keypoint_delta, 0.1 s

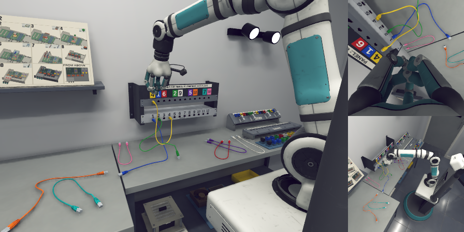R -73 118 804, -15 93 33, -91 0 -41, 9, tips 0 6 132, -14 6 114, 13 6 139, 2 17 139, 20 8 89. Base. Camera 1308, 0 27 96, 100 -2 0

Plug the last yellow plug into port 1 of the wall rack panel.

R501501501501500501501500501t500507492i495500494m497498498r500495498l500499505 B500500500
